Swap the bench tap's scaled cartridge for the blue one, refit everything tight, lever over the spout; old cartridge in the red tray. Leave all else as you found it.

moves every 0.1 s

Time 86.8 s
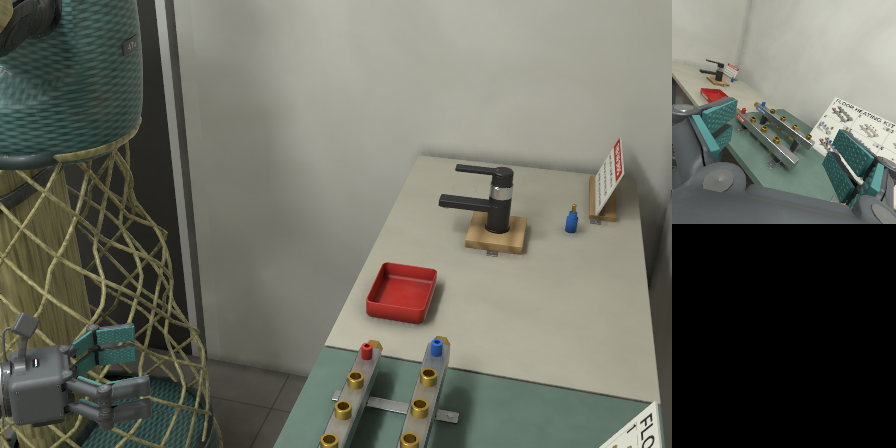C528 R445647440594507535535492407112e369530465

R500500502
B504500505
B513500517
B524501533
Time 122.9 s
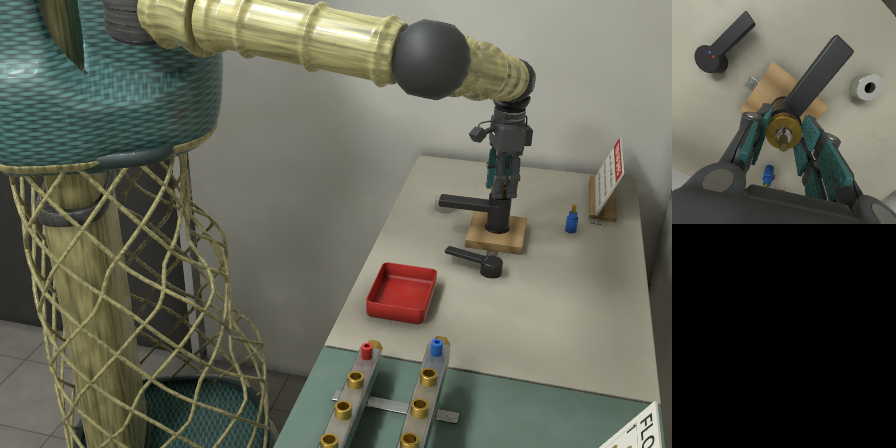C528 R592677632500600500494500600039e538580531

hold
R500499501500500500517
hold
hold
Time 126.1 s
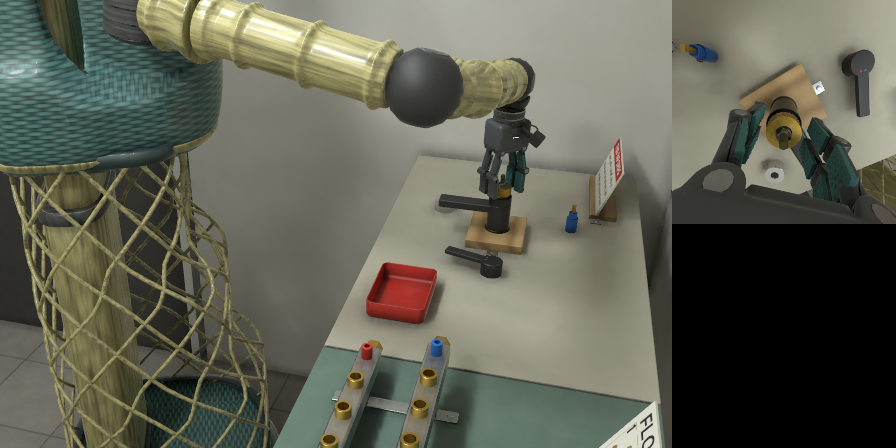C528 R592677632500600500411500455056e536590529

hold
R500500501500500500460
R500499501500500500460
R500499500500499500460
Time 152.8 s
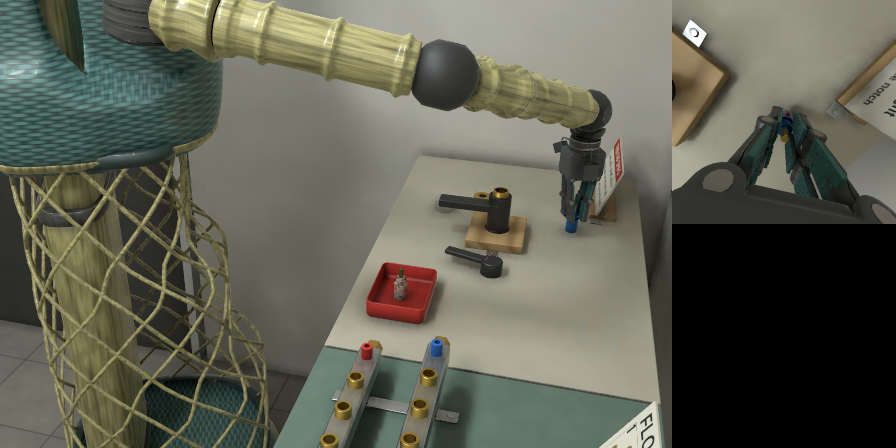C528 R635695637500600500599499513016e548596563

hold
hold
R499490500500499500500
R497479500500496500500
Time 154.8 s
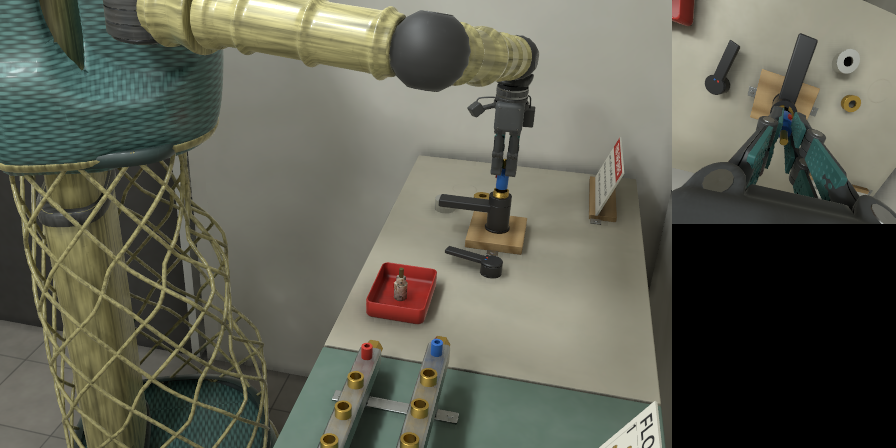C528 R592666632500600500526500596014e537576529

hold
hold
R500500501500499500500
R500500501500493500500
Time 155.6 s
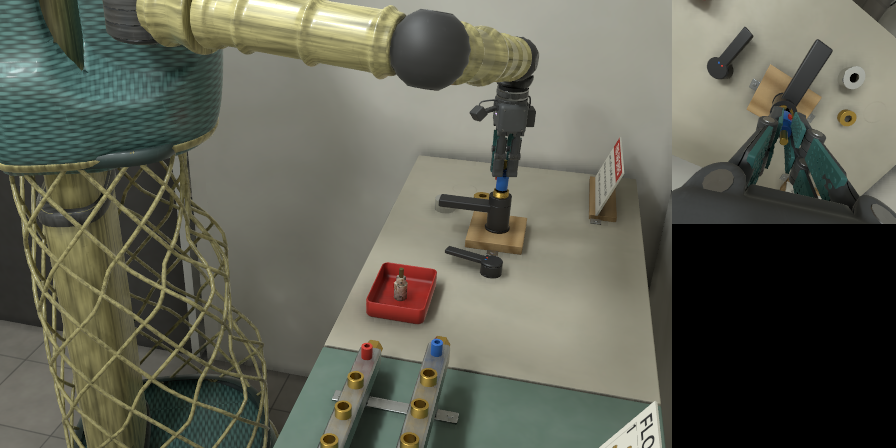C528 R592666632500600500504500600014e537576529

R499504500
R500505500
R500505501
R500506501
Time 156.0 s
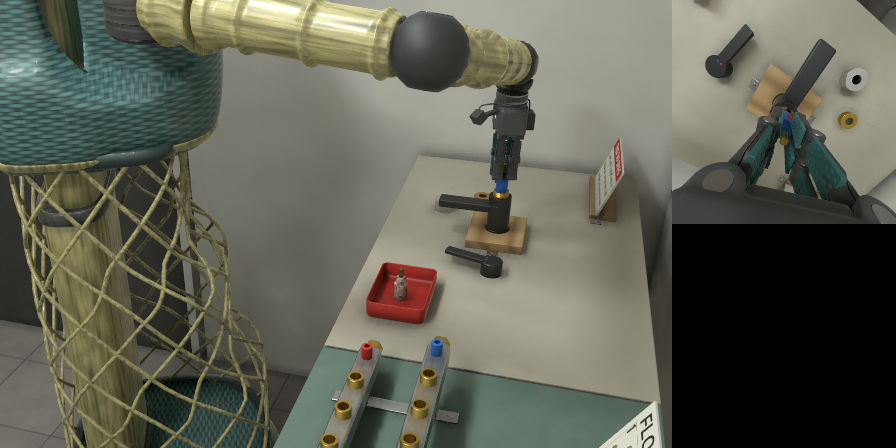C528 R592668632500600500501500600014e537576529

R499507501
R499508500
R500509500500499500500e500507500
R500509500e500508501
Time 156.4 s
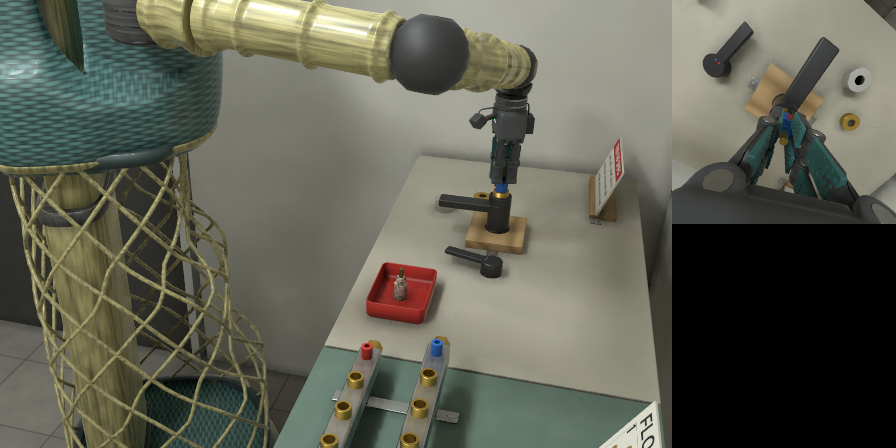C528 R592670632500600500501500600014e537578530

R500509501
R500508501
R499509500
R500508500
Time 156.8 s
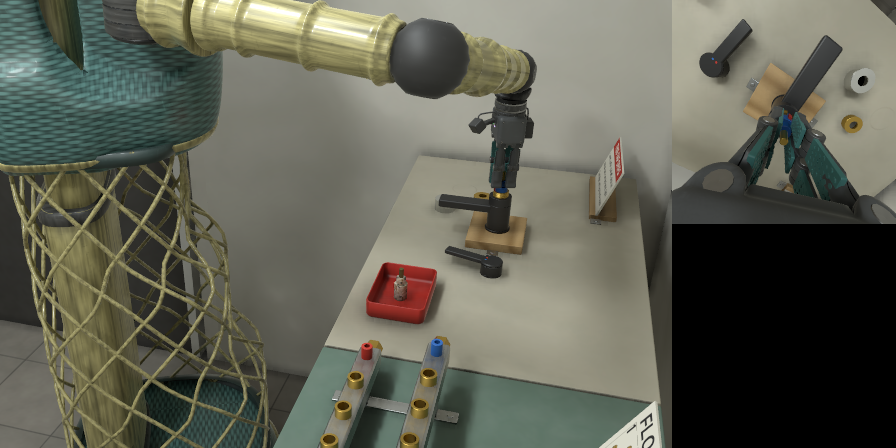C528 R592673632500600500500500600014e537579530

R500509500
R500508501
R500506501
hold
hold
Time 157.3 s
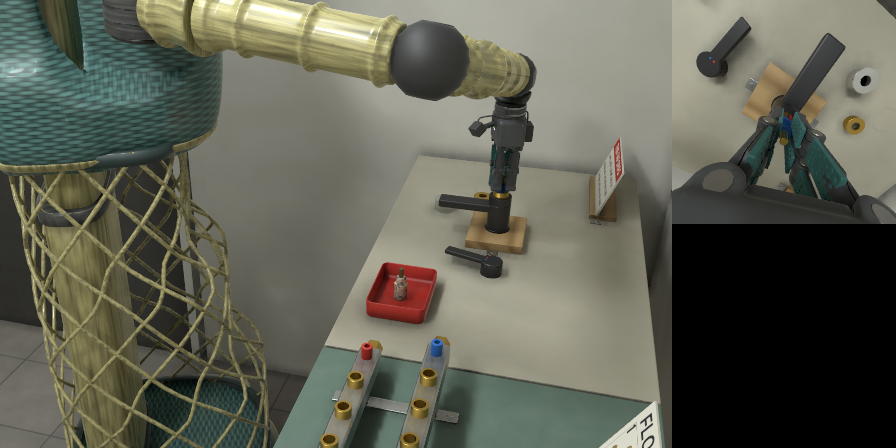C528 R592674632500600500500500600014e538580530

R500502500500501500540
R500500500500501500540
R500499501500500500540
R500497501500500500540
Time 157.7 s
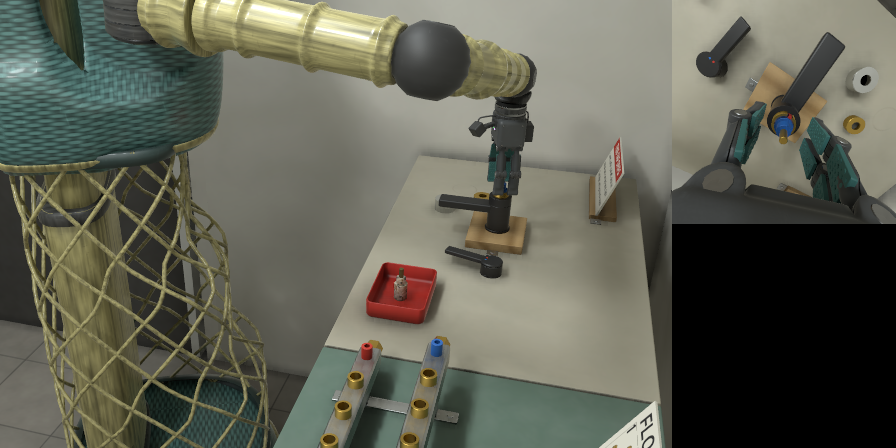C528 R593674632500600500501500600060e538580530

R500489500500500500521
R500480501
R500475506500499500500
R499476513500498500500
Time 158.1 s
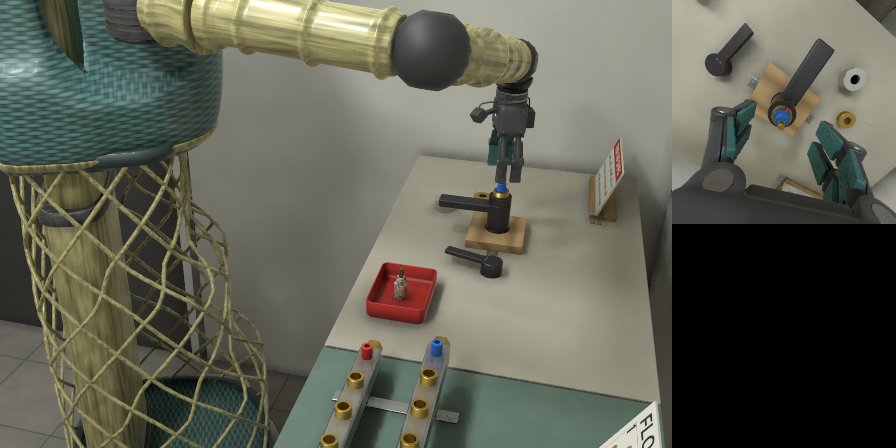C528 R593666633500600500500500600078e538576530

R499486530500496500500e510497520
R499499545500494500500e515505534
R498512552499492500500e518510543
R499518552499491500500
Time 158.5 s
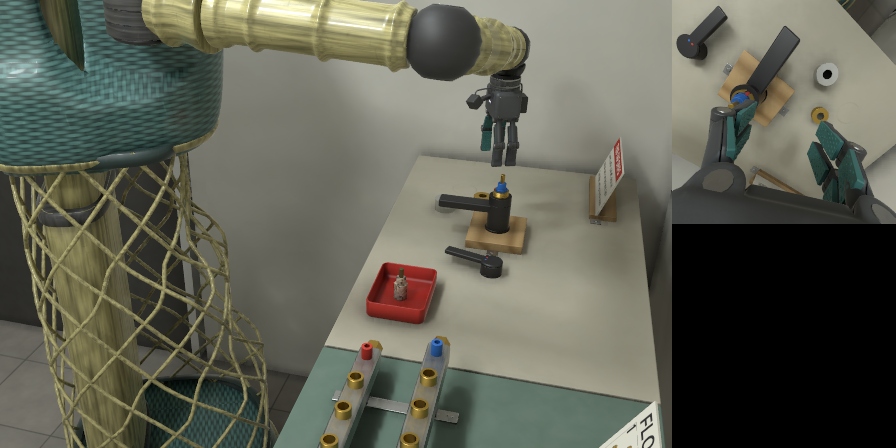C528 R592667652500600500490500599078e543577543

R498526549500490500500
R498531545501491500500
R498539538501492499500
R499541530500492499500e504526531
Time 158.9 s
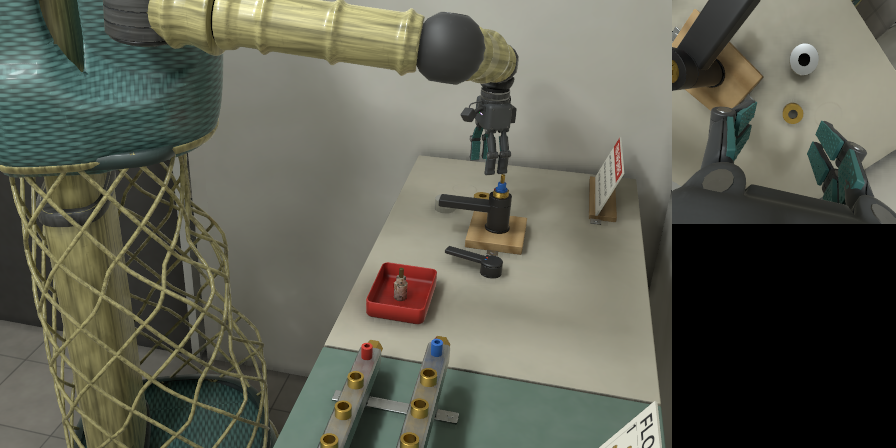C528 R592681670500600500477500597078e549584562

R499536518500494499500
R499527508501497499500
R500514501
hold
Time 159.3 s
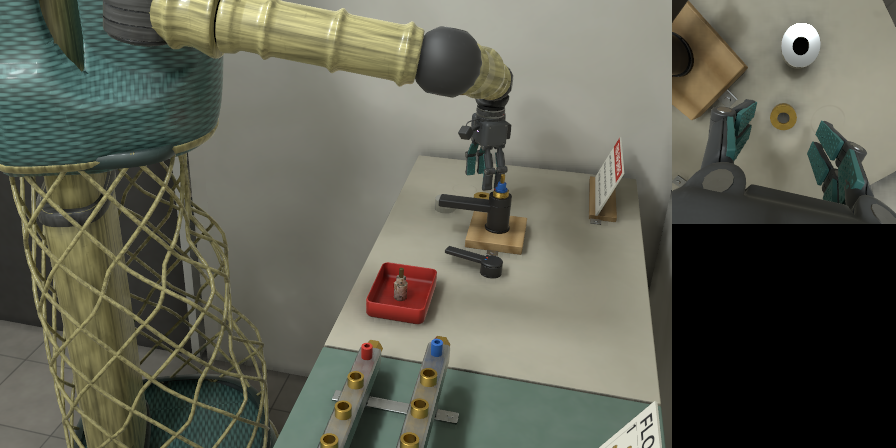C528 R591691674500600500473500596078e549592568

R500499500500500500500
hold
R500500500
hold
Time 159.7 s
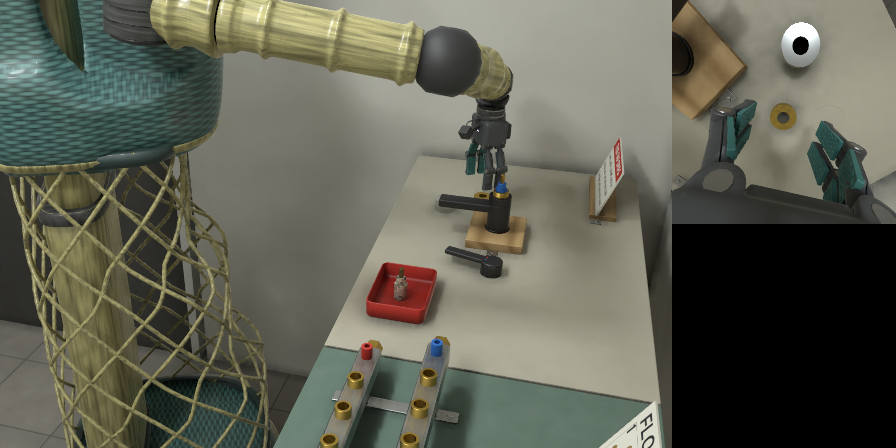C528 R591691674500600500473500596078e549592568

hold
hold
R500508500500500500488
R501516500
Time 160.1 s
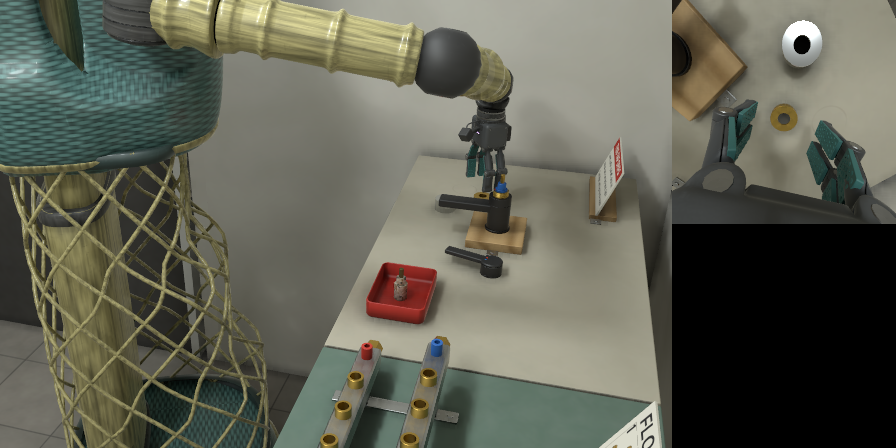C528 R591693674500600500473500596068e549592568

R501522500
R500523500
R499520500
R500513500
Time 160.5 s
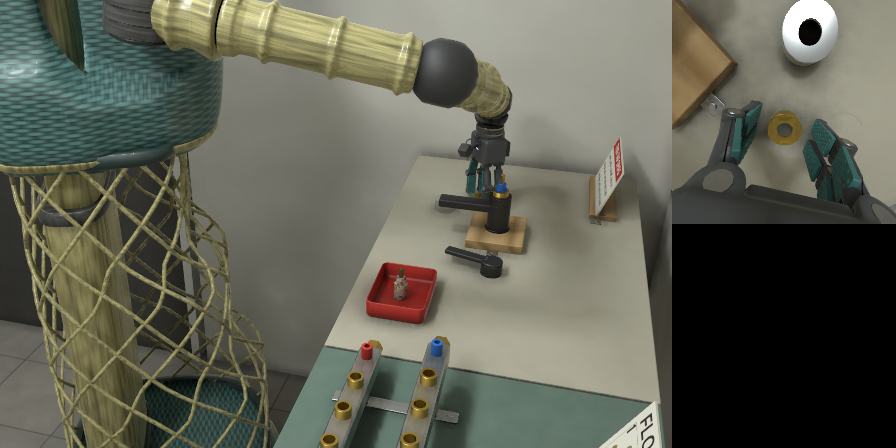C528 R592702674500600500473500596066e549597571

R500506500
hold
hold
R500500500500500500460
R500500500500500500460
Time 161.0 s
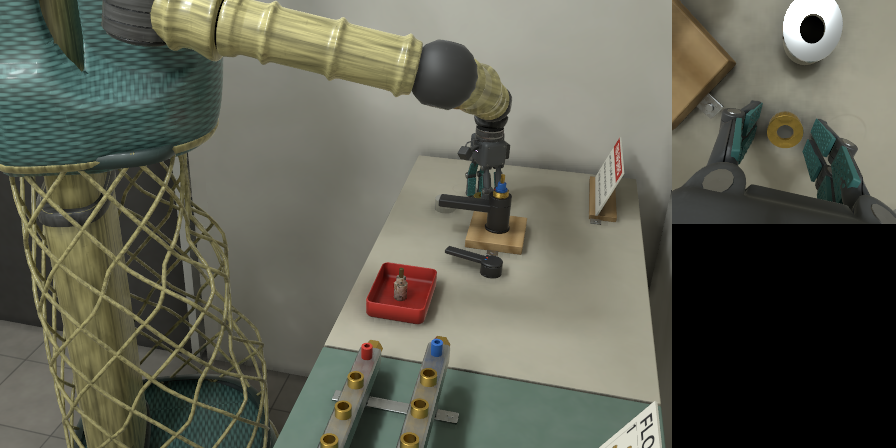C528 R592703674500600500473500596062e548598571

R499500500500500500460
R499500500500500500460
R500500500500500500490
R500500500500500500490
R500500501500500500490
hold
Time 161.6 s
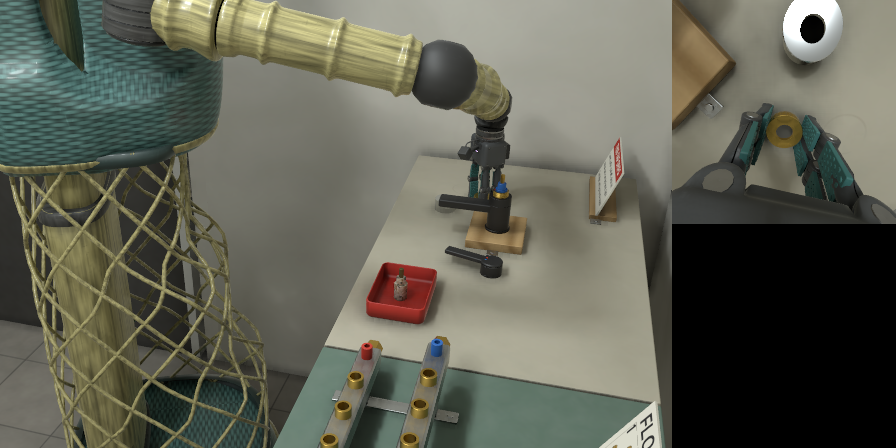C528 R592703674500600500473500596039e548598571

hold
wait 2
R500490499
R500478497e501489492
R501465488500502500500e500484482
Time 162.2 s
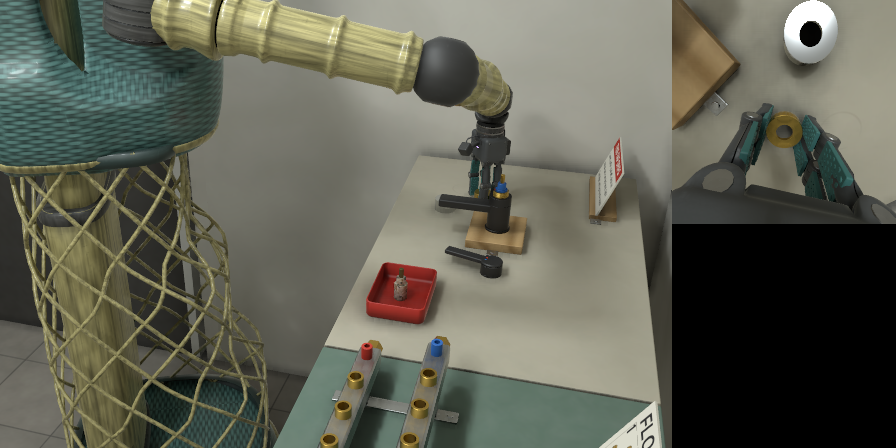C528 R592699673500600500473500596039e549596569

R501459478500504500500
R501457470500504500500
R500459466499505500500
R500461464499505501500
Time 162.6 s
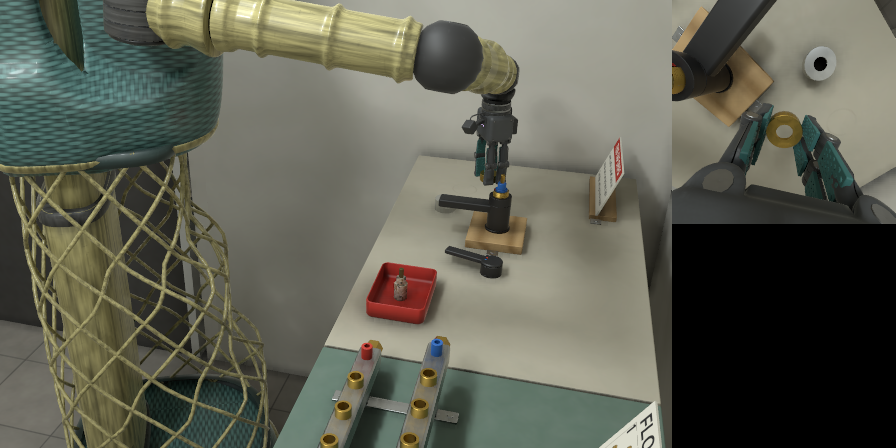C528 R592681661501600500479500598039e547585556

R500463462500505501500
R501465459500505501500e487482460
R501468458500505501500e486484462
R501474460499505500500e485487465
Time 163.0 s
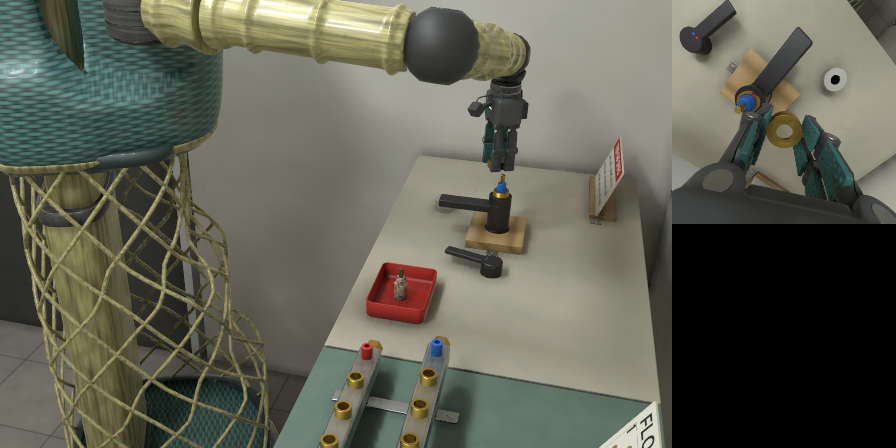C528 R592666644500600500486500599039e542577539

R501482464499504500500
R500497474
R499513485500501501500
R500521494
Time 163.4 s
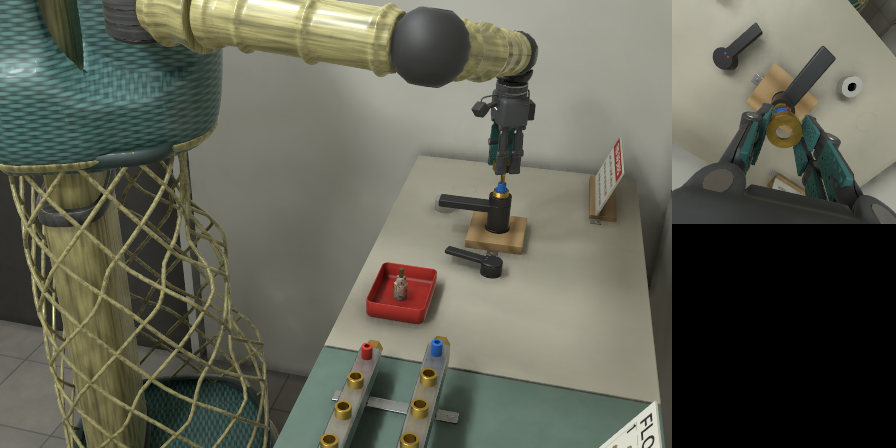C528 R592663633500600500490500599039e537575529

R501522499
R500518501
R499513500
R499508500
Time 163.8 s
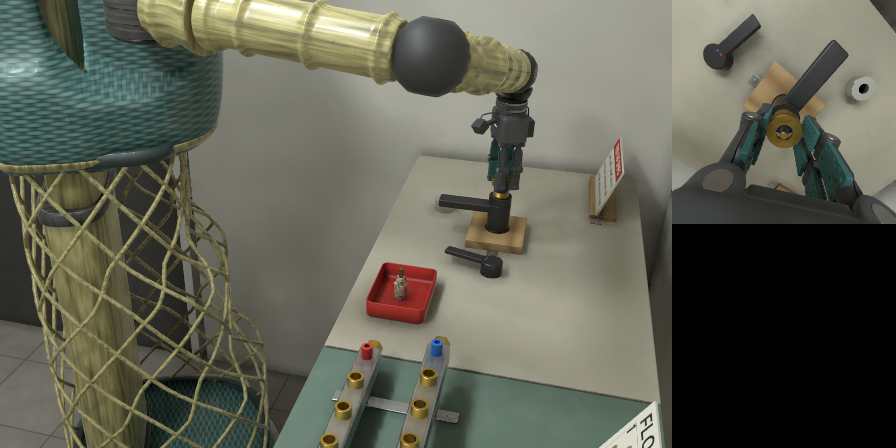C528 R593673632500600500490500600039e538579530

R500506500
R500505501
R500504501
R500503500
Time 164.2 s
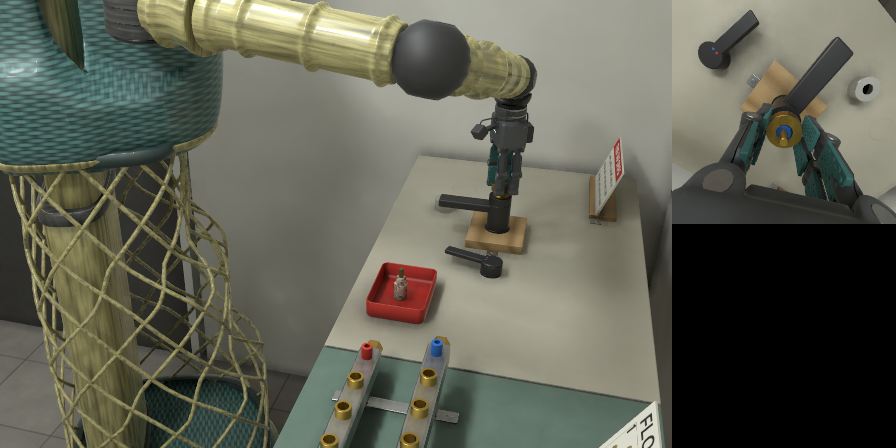C528 R593675632500600500490500600039e538580531

R500503500
R499502500
hold
hold
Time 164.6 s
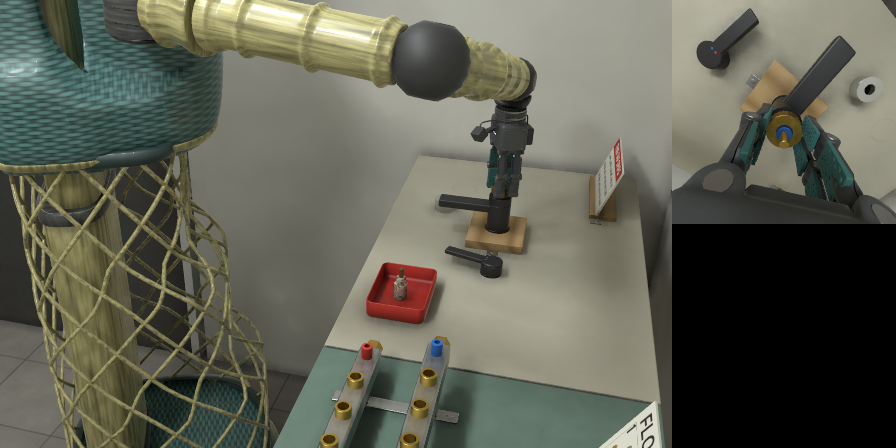C528 R593676632500600500490500600039e538580531

R500500500500512500500
R500500500500525500500e500503500
R500500501500537500500
R500500501500545500500e499506499
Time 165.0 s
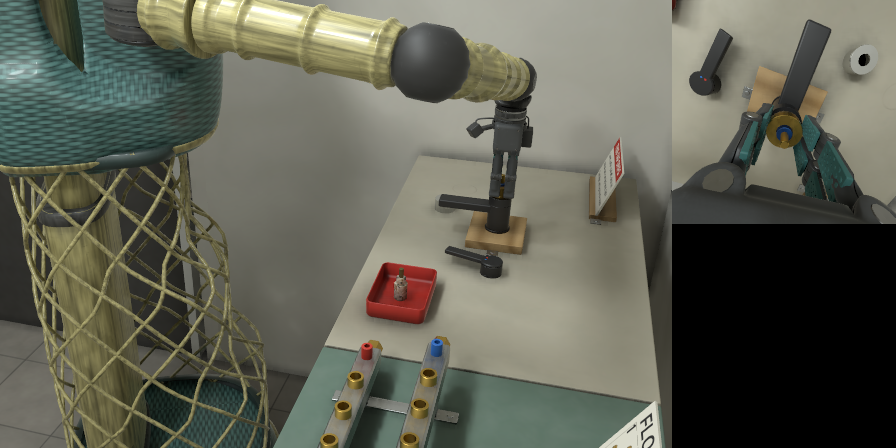C528 R593676631500600500532500595039e538581531

R499500501500549500500
R500500501500550500500
R500500501500550500500e500503500
R500500502500550500500
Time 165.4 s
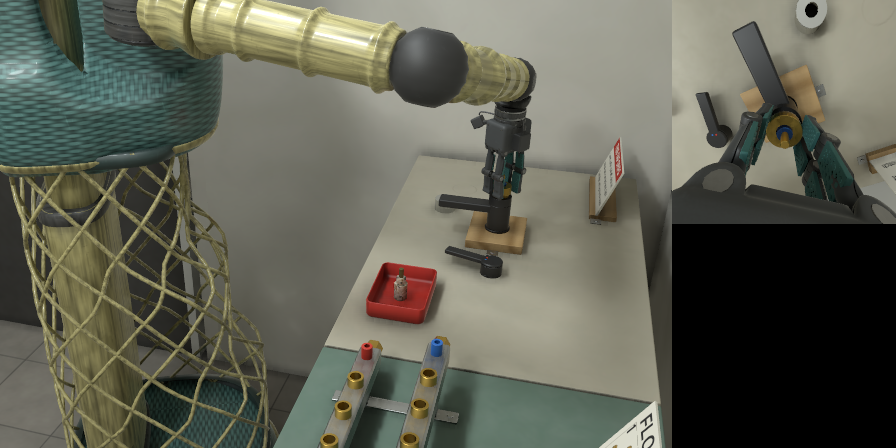C528 R592676631500600500588500548039e537583530

R500500502500551500500e499505499
R500500502500551500500
R500500502500550500500
R501500502500550500500e500506501
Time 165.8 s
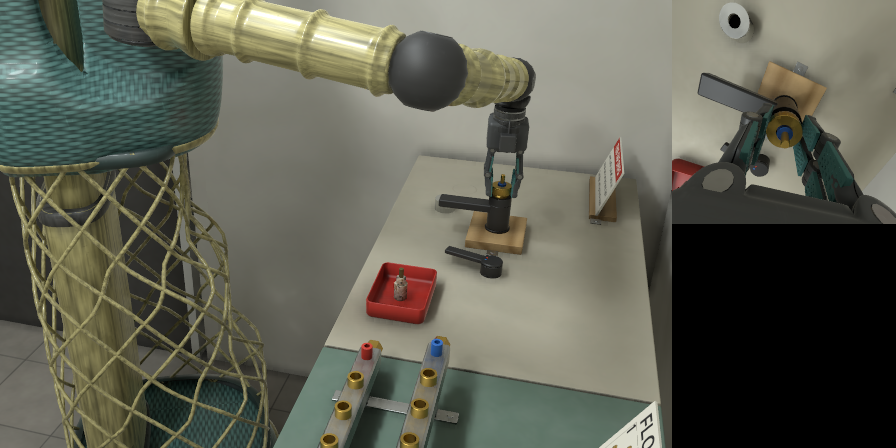C528 R592676631500600500599500483039e537584530

R501500502500550500500
R501500502500550499500
R501500502500550499500
R502500502500550499500e498506498
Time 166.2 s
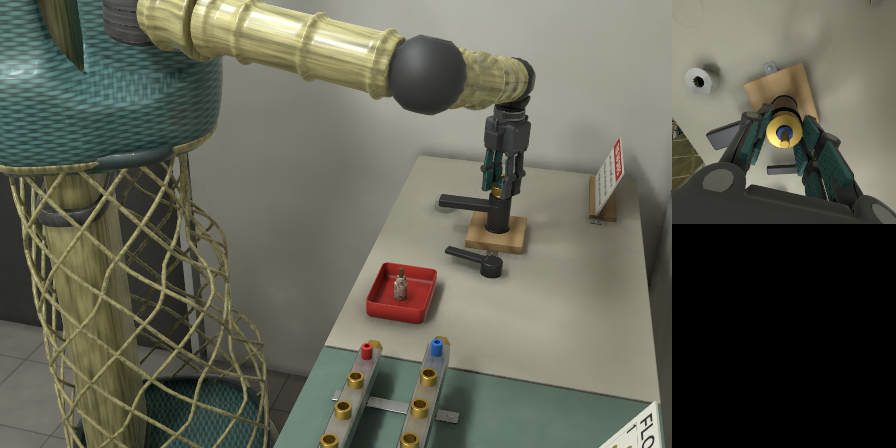C528 R592676631499600500553500415039e537585530

R502500501500550499500
R502500501500551499500
R502500501500551499500
R502500501500550499500e499505499
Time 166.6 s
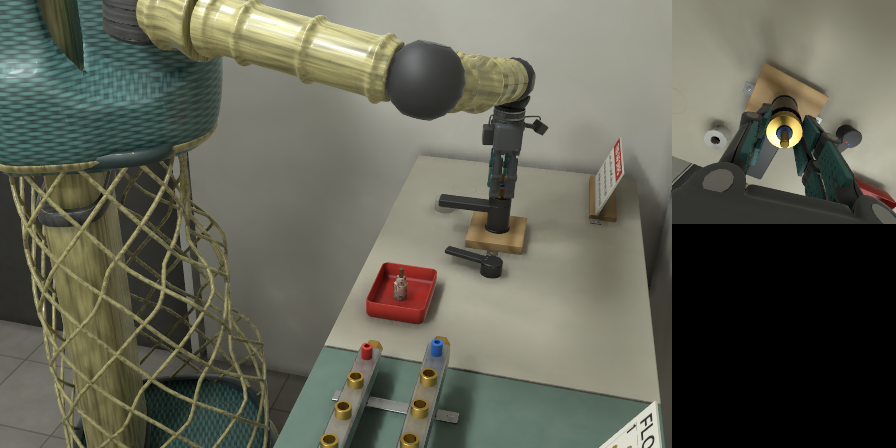C528 R592676632499600500480500402039e536587529

R502500500500550499500
R502500500500550499500
R502500500499550499500e499506500
R502500500499551499500
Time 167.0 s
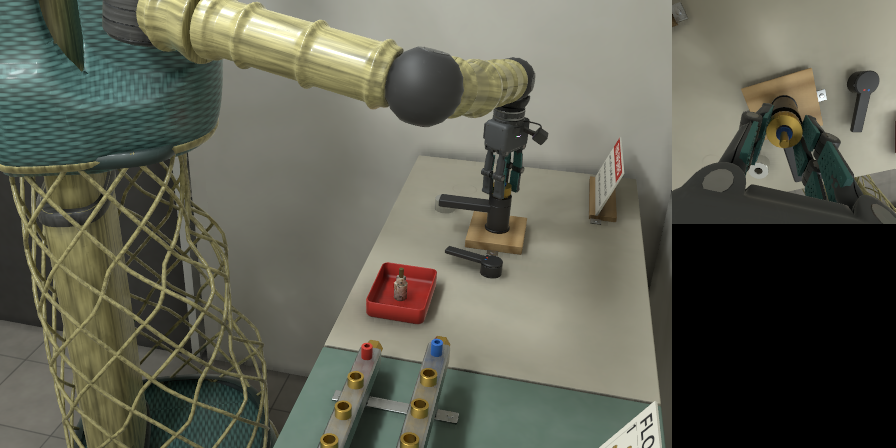C528 R592677632500600500418500442039e536590529

R501500499500551499500
R501500499500549499500
R501500499500533500500
R500500499500513500500e499504499
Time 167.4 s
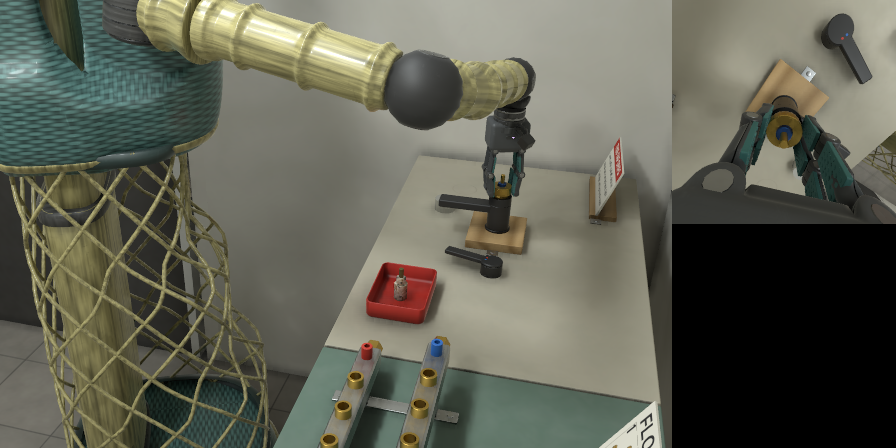C528 R592677632500600500400500497039e536591529

hold
hold
R500500499499500500517
hold
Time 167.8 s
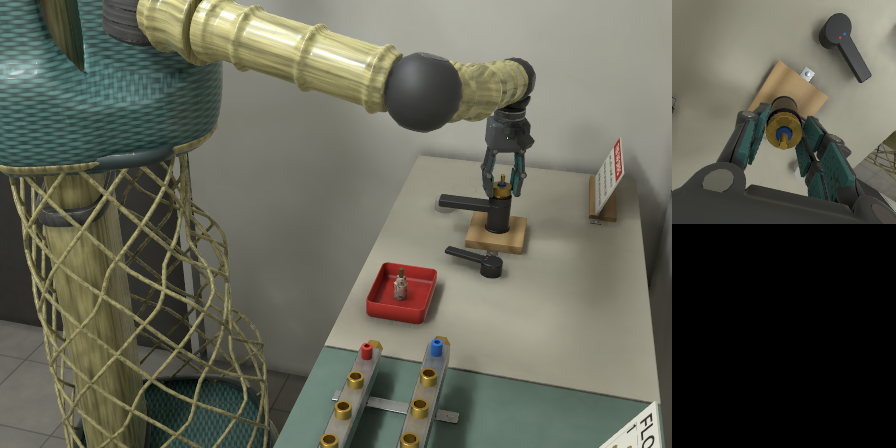C528 R592677632500600500400500498055e535591529

R500500500
hold
R500500501500499500500
R500500501500490500500
R499500500500479500500
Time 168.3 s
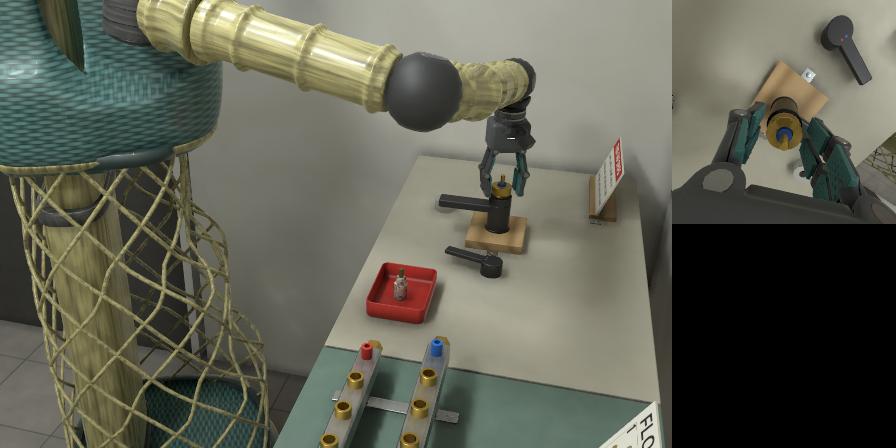C528 R592677632500600500400500491056e536591529

R499499500500466500500
R500499500500456500500e500496499
R500500501500451500500
R500500501500450500500e500499500
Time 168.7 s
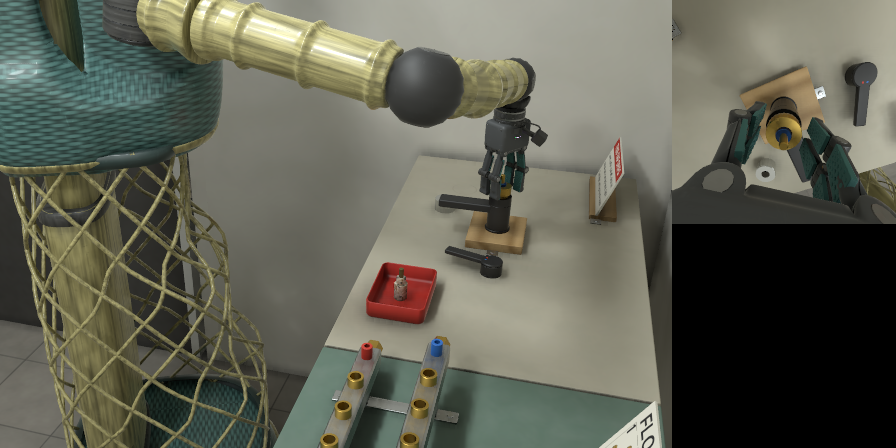C528 R592677632500600500423500436056e536589529

R500499501500450500500
R500500500500450500500
R500500500500450500500
R500499500500450500500e501497501
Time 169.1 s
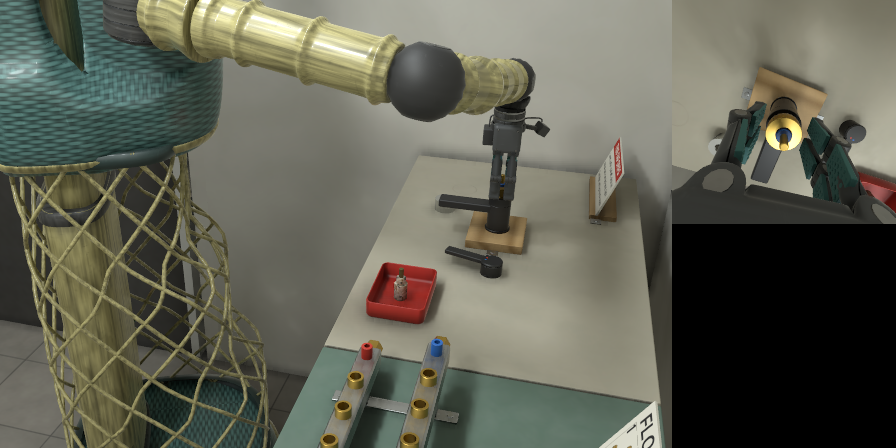C528 R593677632500600500488500401056e536587529

R499499501500450500500
R499500501500450500500
R500500500500450500500e501497501
R500499500500450500500
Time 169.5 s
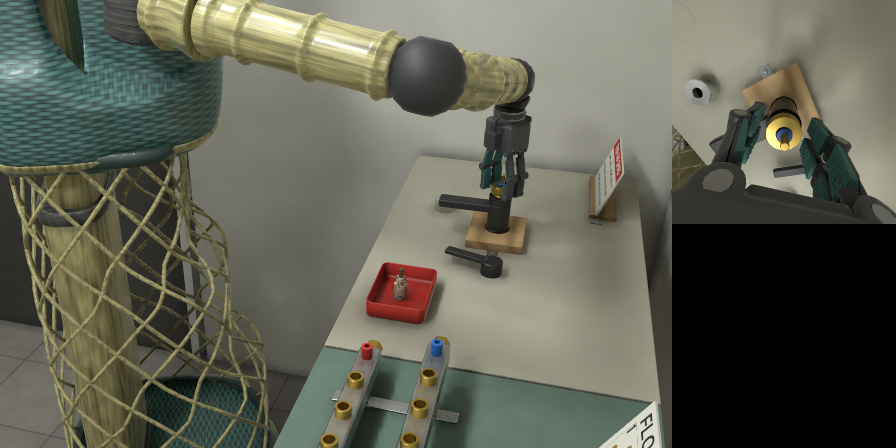C528 R592677632500600500551500414056e537586530

R500499500500450500500
R500499500499450500500e501496501
R499500501499450500500
R499500501500450501500e501500502
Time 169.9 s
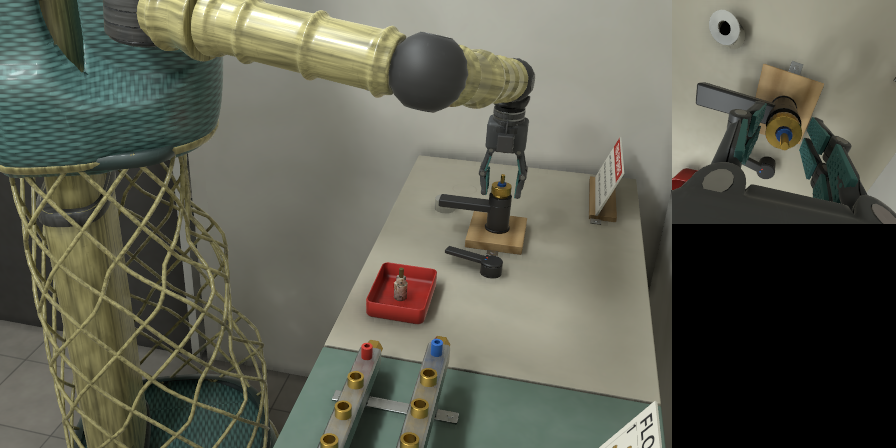C528 R592677632500600500598500482056e537584530

R500500500500450501500
R500500500500450500500
R500499501500450500500e501496501
R500499501500450500500
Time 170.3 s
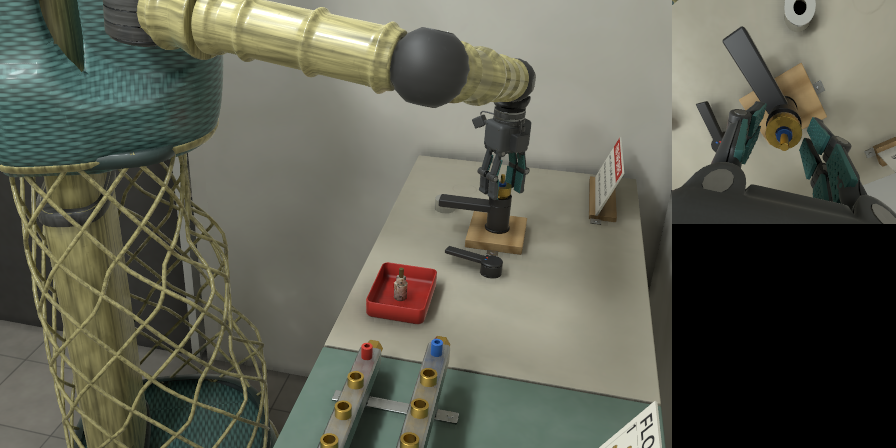C528 R592677632500600500584500554056e537583530

R500500500500450500500
R500500500500450500500e500498500
R499500500500450500500
R499500500500450500500
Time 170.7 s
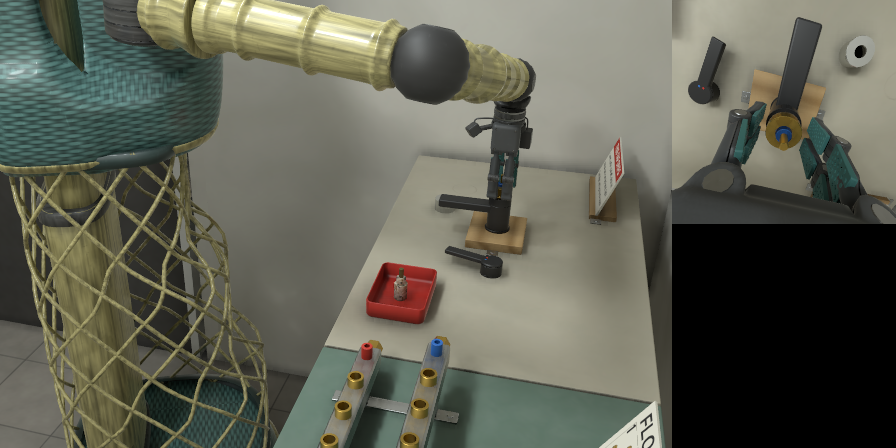C528 R592677632500600500524500597056e538581531

R500500500499463500500e500499500
R500499501500483500500
R500499501500496500500
hold
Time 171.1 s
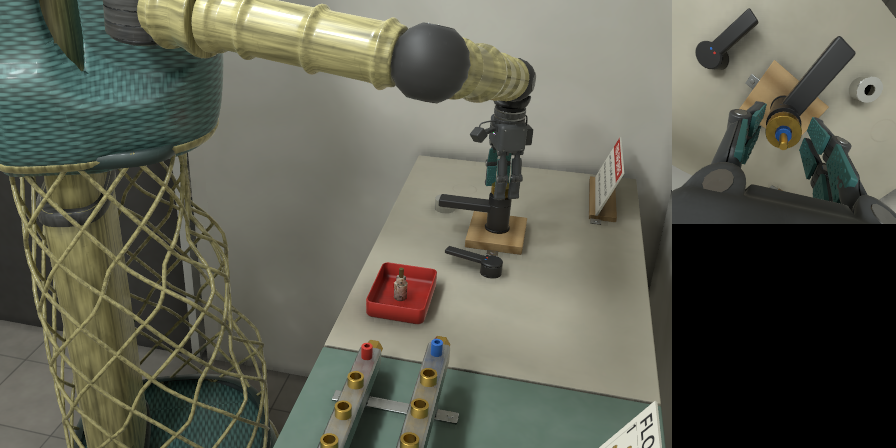C528 R592677632500600500490500600056e538581531

R500500500500500500460
R500500500500500500460
R499500500500500500460
R499500500500500500490
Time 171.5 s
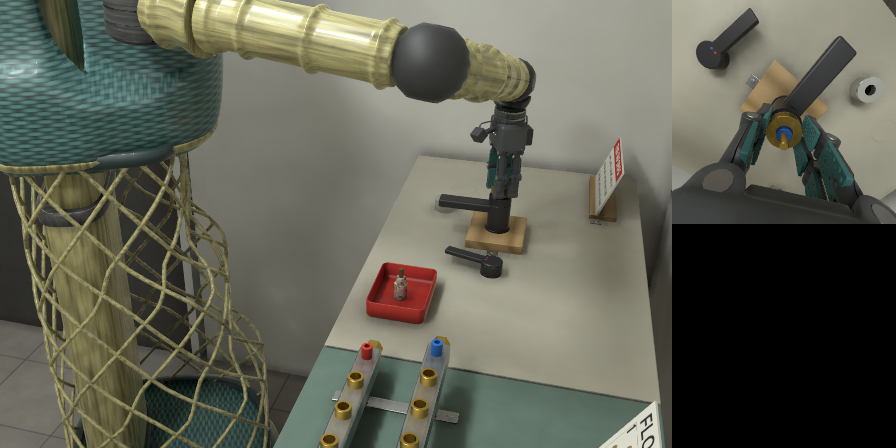C528 R593677632500600500490500599039e538581531

R499500500500500500490
R499500500500508500490
R499500500500519500500
R499500500500532500500
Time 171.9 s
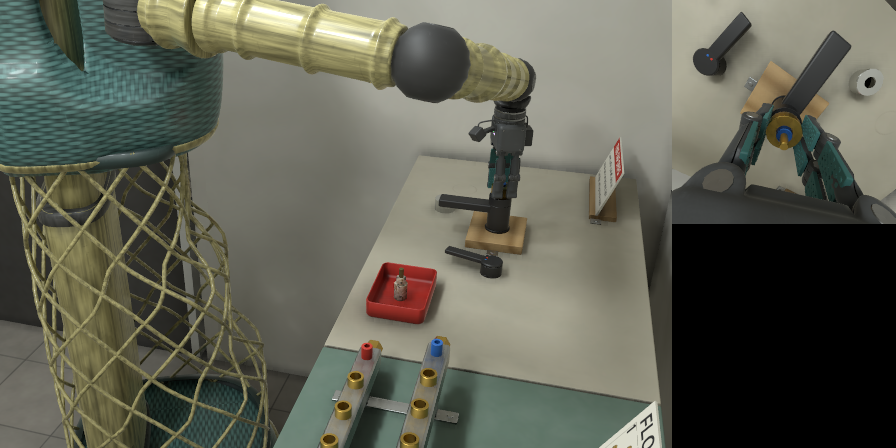C528 R593677632500600500503500600039e538581531

R499500501500542500500e500503500
R499500501500548500500
R499500501500550500500e499505499
R499500501500551500500
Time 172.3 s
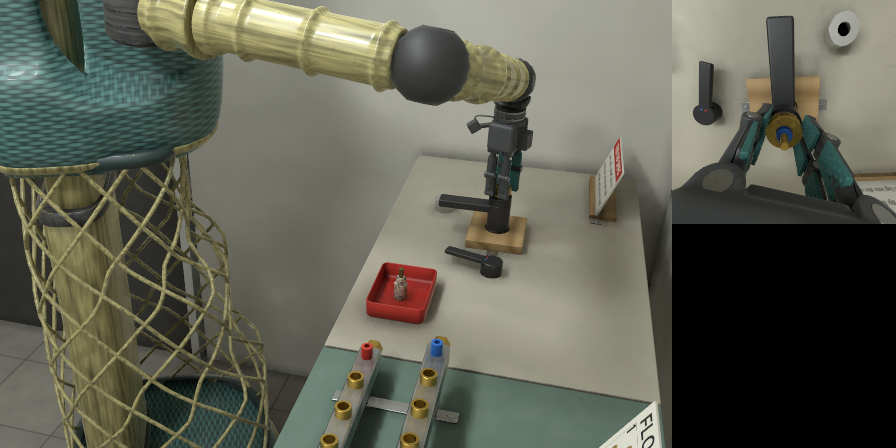C528 R592677631500600500558500581039e537582530

R499500501500551500500
R500500501500550500500e499505499
R500500501500550500500
R500500501500550500500
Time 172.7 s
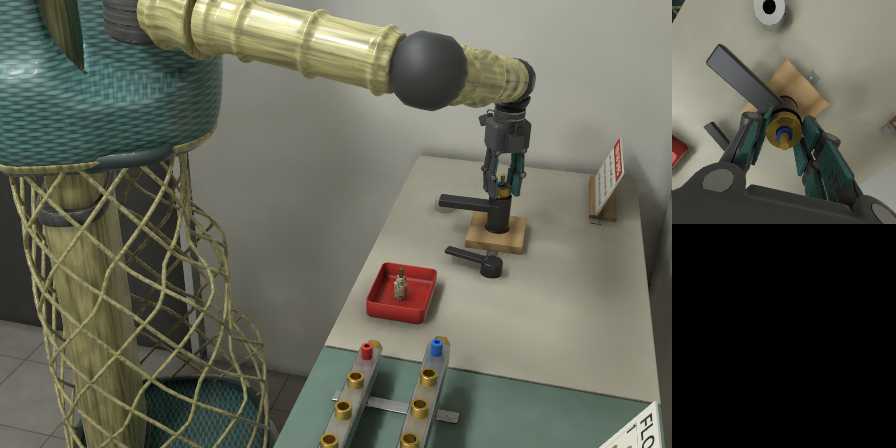C528 R592677631500600500600500510039e537584530

R500500501500550500500e499504499
R500500501500550500500
R500500501500551500500
R501500501500551499500e499505499
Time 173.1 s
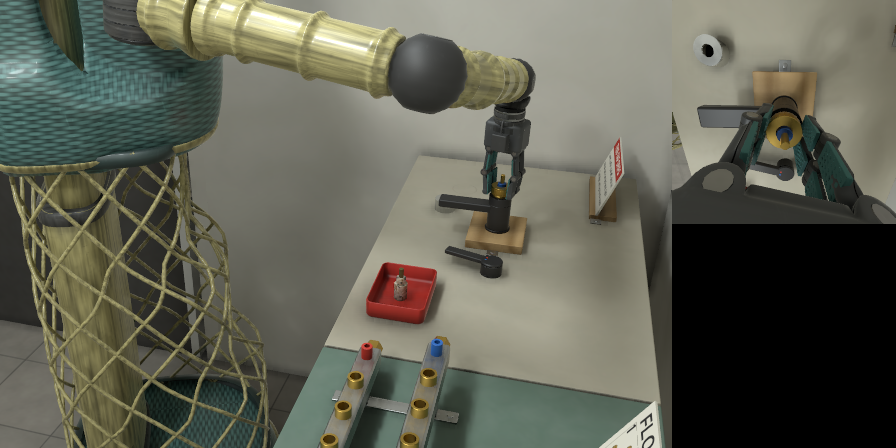C528 R592677631500600500579500439039e537585530

R501500501500550499500
R501500501500550500500
R501500501500550499500e500505501
R501500501500550499500
